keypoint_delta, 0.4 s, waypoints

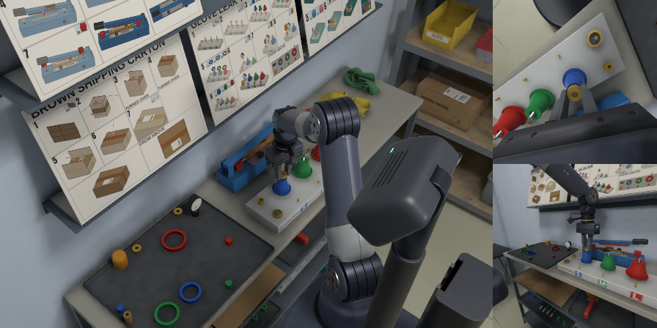R 119 1152 1103, 0 100 0, -85 0 -52, 25. Base. Camera 2114, 0 71 70, 100 0 0

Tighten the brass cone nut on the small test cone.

R500500501515501501487501493 B500500500
